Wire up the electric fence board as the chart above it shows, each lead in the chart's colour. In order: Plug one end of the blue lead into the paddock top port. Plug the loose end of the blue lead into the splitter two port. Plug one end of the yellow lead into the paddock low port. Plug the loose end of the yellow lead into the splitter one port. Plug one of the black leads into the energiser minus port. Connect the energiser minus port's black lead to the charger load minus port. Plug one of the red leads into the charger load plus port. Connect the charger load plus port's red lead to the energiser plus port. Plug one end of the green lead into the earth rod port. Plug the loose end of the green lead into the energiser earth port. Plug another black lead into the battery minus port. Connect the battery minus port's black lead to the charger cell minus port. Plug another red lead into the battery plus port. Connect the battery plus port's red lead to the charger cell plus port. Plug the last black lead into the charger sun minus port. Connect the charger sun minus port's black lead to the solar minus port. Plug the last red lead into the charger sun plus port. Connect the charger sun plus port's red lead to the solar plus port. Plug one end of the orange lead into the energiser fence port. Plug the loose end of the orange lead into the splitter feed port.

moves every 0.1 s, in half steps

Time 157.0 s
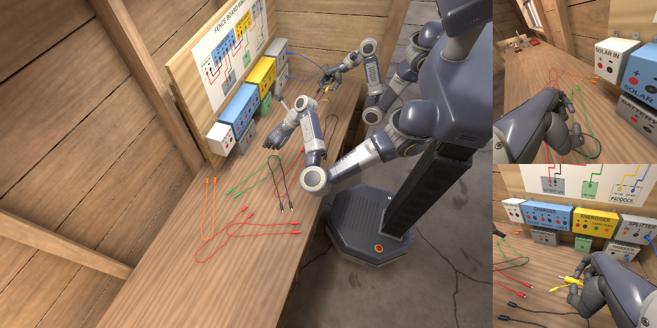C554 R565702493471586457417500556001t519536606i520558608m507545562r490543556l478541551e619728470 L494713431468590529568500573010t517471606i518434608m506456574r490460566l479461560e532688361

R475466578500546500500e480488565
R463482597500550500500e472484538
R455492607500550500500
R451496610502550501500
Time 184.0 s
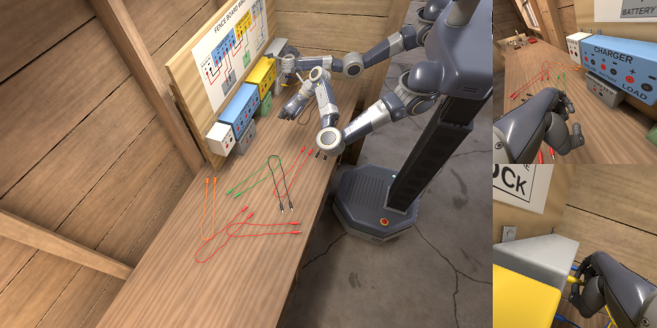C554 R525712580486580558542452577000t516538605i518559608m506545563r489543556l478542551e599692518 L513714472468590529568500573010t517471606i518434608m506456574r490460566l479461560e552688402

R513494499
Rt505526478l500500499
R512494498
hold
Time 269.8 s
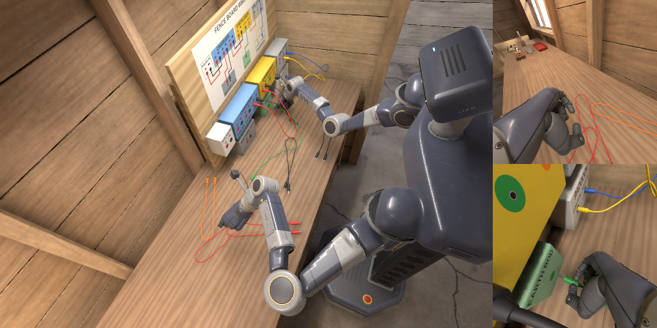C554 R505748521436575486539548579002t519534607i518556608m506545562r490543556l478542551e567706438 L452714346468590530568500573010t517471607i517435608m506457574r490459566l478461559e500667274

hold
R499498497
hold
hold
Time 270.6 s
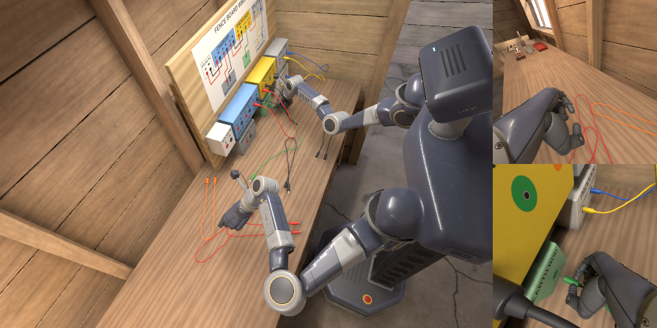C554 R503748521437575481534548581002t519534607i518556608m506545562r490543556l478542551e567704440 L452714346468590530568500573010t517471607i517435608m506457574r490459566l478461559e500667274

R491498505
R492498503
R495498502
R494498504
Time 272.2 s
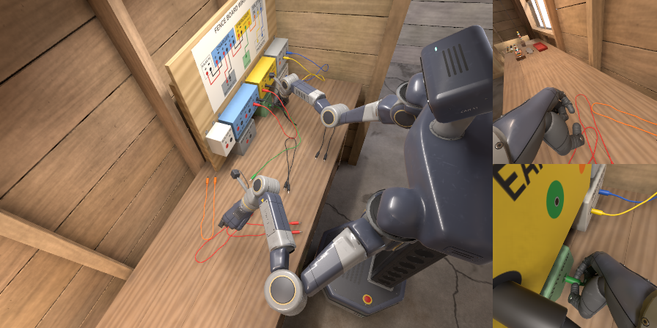C554 R499748523438576480534548581000t516538605i518559609m506545563r490543556l478542551e565698445 L452713346468590530568500573010t517471607i517435608m506457574r490459566l478461559e500667274

R478488502
Rt507525481i508470474
hold
hold
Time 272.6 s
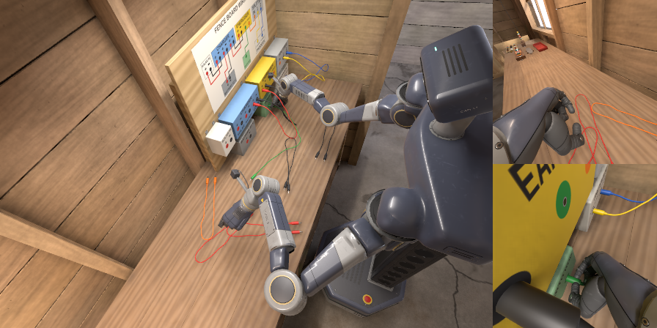C554 R497748523438576481534548581000t516538605i518560609m506545563r490543556l478542551e565697445 L452713346468590530568500573010t517471607i517435608m506457574r490459566l478461559e500667274

R497492501
R506496500
R511498500
R512498498
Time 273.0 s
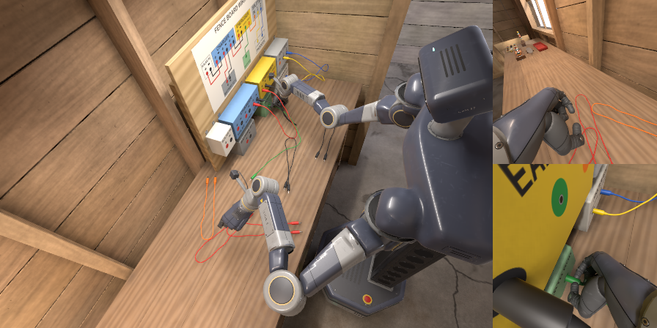C554 R498748523437575481533548581000t518538605i518559608m506545563r490543556l478542551e565698444 L451714346468590530568500573010t517471607i517435608m506457574r490459566l478461559e500667274

hold
R509496499
hold
hold
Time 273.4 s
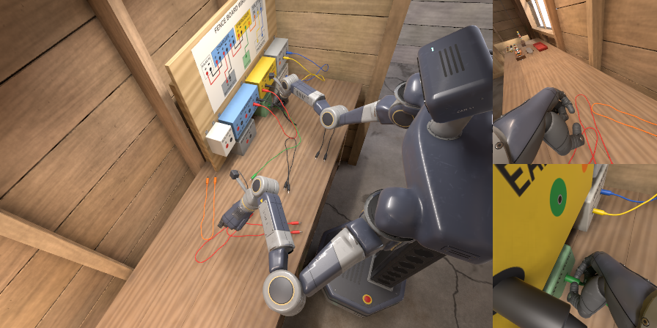C554 R498748523437575480532548581000t519538605i518559608m506545563r490543556l478542551e565699444 L451714346468590530568500573010t517471607i517435608m506457574r490459566l478461559e500667273

hold
R503498497
hold
Rt504525482
R506496500
Rt502516490i505479486
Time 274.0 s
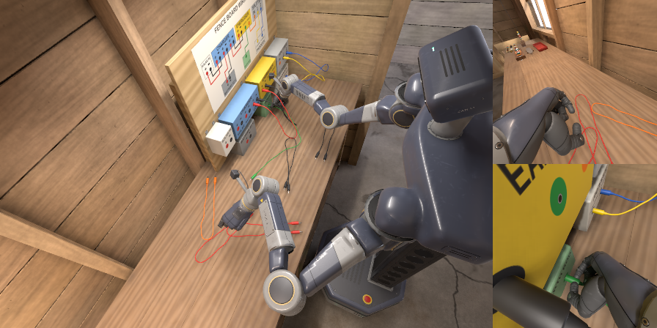C554 R498748523437575480533548581000t519538605i518559608m506545563r490543556l478542551e565699444 L452714346468590530568500573010t517471607i517435608m506457574r490459566l478461559e500667274

Rt501503498i501496498
Rt500499500i500501500
R505498498t500498500i500503500
Rt500497500i499504500
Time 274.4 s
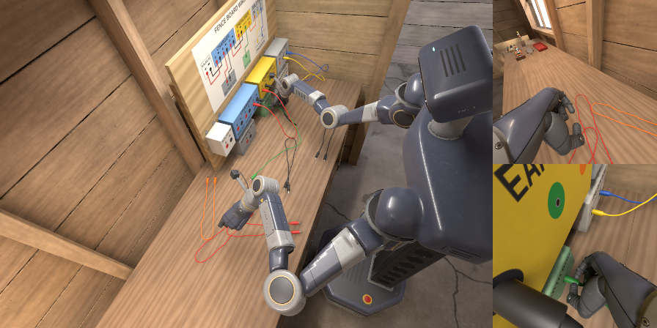C554 R498748523437575481533548581002t519536606i518560609m506545563r490543556l478542551e565699444 L452714346468590530568500573010t517471607i517435608m506457574r490459566l478461559e500667274

Rt500494500i499506499m500499502r500499501l500499501
Rt499493501i499504499m500499505r500500503
Rt499496500i500502499m500498507r500499504l501498505
Rm500499507r501497505l501499503
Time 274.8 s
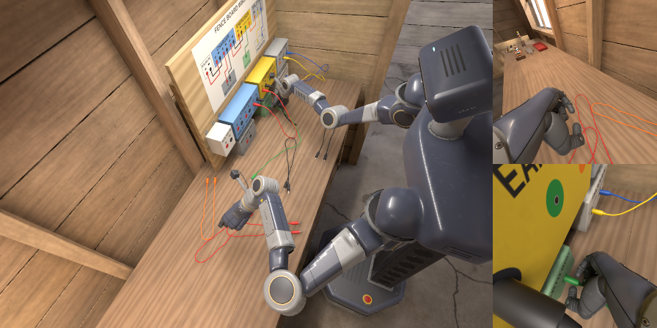C554 R498748523437575481533548581010t518529606i517565608m506544568r490543559l478541553e565699444 L452714346468590530568500573010t517471607i517435608m506457574r490459566l478461559e500667274

Rm500500506r500498506l501499506
R504494500r500500503
R509490504r500501503l500499504
R515482506m500500501r500500502l500500502
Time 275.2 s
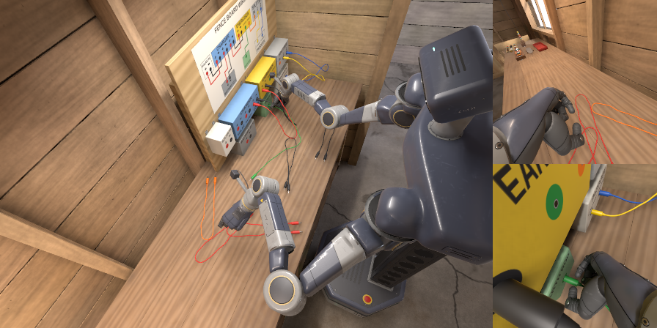C554 R499747523437575481533548581010t518529606i518565608m506544573r490541564l479539558e565699444 L452714346468590530568500573010t517471607i517435608m506457574r490459566l478461559e500667274

R520474504l500500501
R529466499
R540456486
R553442476
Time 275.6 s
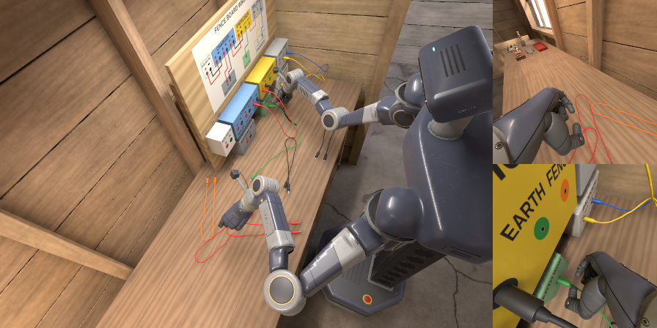C554 R505740523437575481533548581010t518529606i518565608m506544574r490541565l478539559e566702442 L452714346468590530568500573010t517471607i517435608m506457574r490459566l478461559e500667274

R562424469
R558404469
R535388473
R515382467500496500500
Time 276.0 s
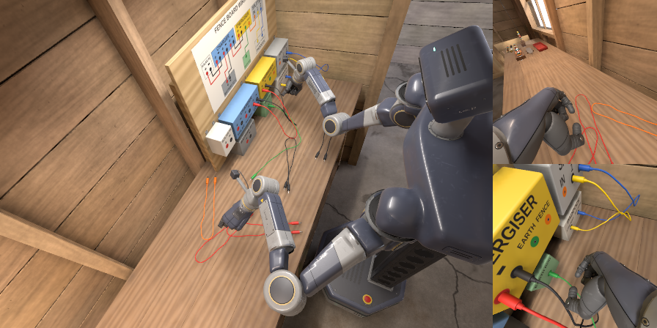C554 R516721517437575481533548581010t518529606i518565608m506544574r490541565l478539559e566704439 L452714346468590530568500573010t517471607i517435608m506457574r490459566l478461559e500667274

R510394444501494498500
R508414415501492498500
R503438391503486497500
R493458379506482496500
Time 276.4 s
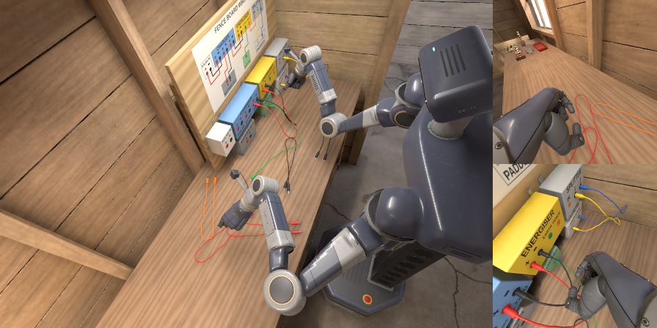C554 R517702501439576479529546584010t518529606i518565608m506544574r490541565l478539559e563704435 L452714346468590530568500573010t517471607i517435608m506457574r490459566l478461559e500667274

R475474376506478496500
R461484378508474497500
R450492383510472496500
R443498384510470496500
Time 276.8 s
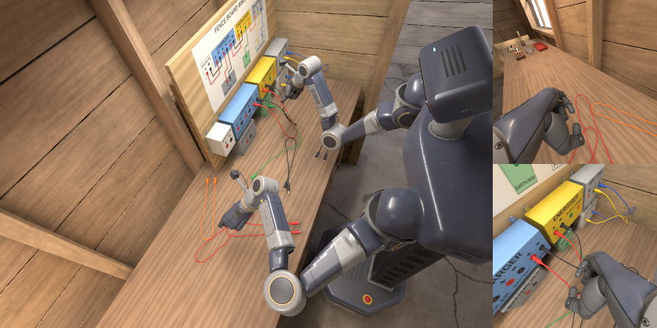C554 R510698474445580475514539591010t518529606i518565608m506544574r490541565l478539559e562709423 L452714346468590530568500573010t517471607i517435608m506457574r490459566l478461559e500667274

R443500384510470497500
R442502386512470498500
R442510388513468499500
R443524395513464499500
